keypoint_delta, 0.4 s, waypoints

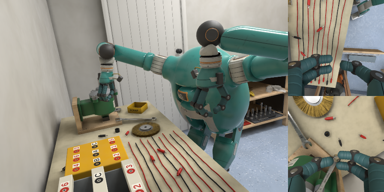R -215 301 968, -15 99 -3, -36 -8 -93, 6, tips 0 -13 129, 12 12 131, -12 7 131. L 176 263 591, 0 100 0, 92 0 39, 14, tips 0 16 130, 12 -15 131, -12 -15 131. Base. Camera 1282, -3 29 96, 99 12 0

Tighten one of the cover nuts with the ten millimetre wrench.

R495500495499500496500501507t500508496i500491495m500493495 L500500500495500498503500502t500499500i500500500m500500500 B500500500
